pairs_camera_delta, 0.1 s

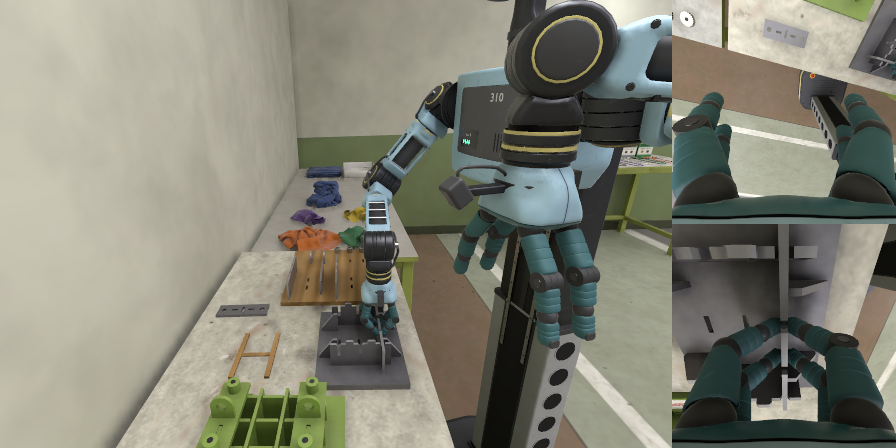R 107 255 835, 5 94 34, 100 -4 -3, 0, tips 19 -8 130, 19 8 130, -19 8 130, -19 -8 130. L 185 68 350, 3 94 35, -23 -33 92, 112, tips 19 66 131, 19 -66 131, -19 -66 131, -19 66 131. Base. Camera 583, -3 -94 -35

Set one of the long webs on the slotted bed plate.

R: position x=+0 y=+1 z=+0 rotation rx=-0.1 ry=+0.0 rz=+0.0 grip=+4 thumb thumb_x=+0 thumb_y=-3 thumb_z=+0 index index_x=+0 index_y=+3 index_z=+0 middle middle_x=+0 middle_y=+3 middle_z=+0 ring ring_x=+0 ring_y=-3 ring_z=+0 | L: position x=+0 y=+0 z=+0 rotation rx=+0.0 ry=+0.0 rz=+0.1 | base forward=+0 left=+0 turn_left=+0.0
